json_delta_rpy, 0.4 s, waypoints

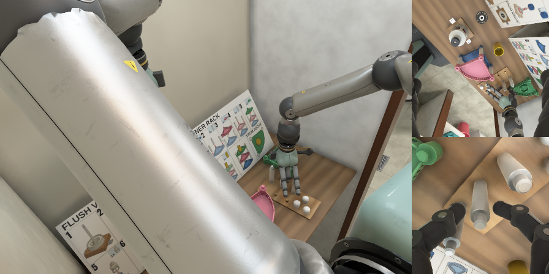R 563 -258 83, 1 0 -100, -87 49 0, 28, tips 0 -25 145, 23 101 131, 0 21 146, -23 101 131. L 599 173 536, -1 0 -100, 88 -47 -1, 126, tips 0 76 145, 23 -74 147, 0 -74 147, -23 -74 147. Base. Camera 80 309 916, 68 -36 -64, -55 -83 -12

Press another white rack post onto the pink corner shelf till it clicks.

{"right": {"position": {"x": 0.2, "y": -0.2, "z": 0.2}, "rotation": {"roll": -0.1, "pitch": -0.1, "yaw": 0.0}, "grip": 0.13, "thumb": {"thumb_x": 0.0, "thumb_y": 6.5, "thumb_z": 0.0}, "index": {"index_x": 0.0, "index_y": 1.3, "index_z": -1.8}, "middle": {"middle_x": 0.0, "middle_y": -6.3, "middle_z": 0.8}, "ring": {"ring_x": 0.0, "ring_y": 1.3, "ring_z": -1.7}}, "left": {"position": {"x": 0.3, "y": 0.5, "z": -0.2}, "rotation": {"roll": -0.3, "pitch": 0.3, "yaw": -0.5}}, "base": {"forward": 0.1, "left": 0.4, "turn_left": 0.0}}
